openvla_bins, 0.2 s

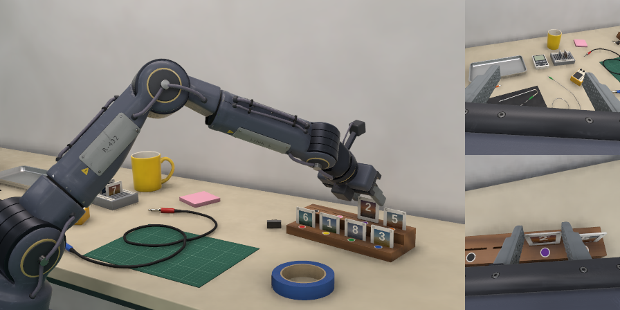R 281 87 1380, 54 47 70, 74 14 -66, 49. L -748 -133 1494, 80 14 58, 55 21 -81, 110. Base. Camera 1334, -3 -97 -25

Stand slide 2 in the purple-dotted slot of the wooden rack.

128 131 129 128 128 128 105 128 128 128 128 128 128 255 128 128 128
